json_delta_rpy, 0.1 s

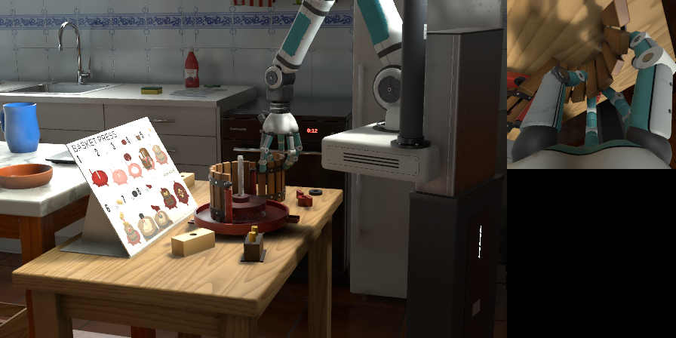R 454 -12 118, 0 0 -100, -96 -29 0, 34, tips 0 -23 147, 80 -26 147, 15 21 146, -16 22 147, -80 -26 147. Base. Camera -782 1650 578, 61 -76 -23, -78 -62 -2

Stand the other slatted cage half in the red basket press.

{"arm": {"grip": 0.20, "thumb": {"thumb_x": 0.0, "thumb_y": 6.5, "thumb_z": 0.0}, "index": {"index_x": -5.8, "index_y": 2.0, "index_z": 1.0}, "middle": {"middle_x": -2.6, "middle_y": -3.5, "middle_z": 0.5}, "ring": {"ring_x": 3.0, "ring_y": -3.9, "ring_z": 0.3}, "little": {"little_x": 5.4, "little_y": 1.5, "little_z": 1.0}}}
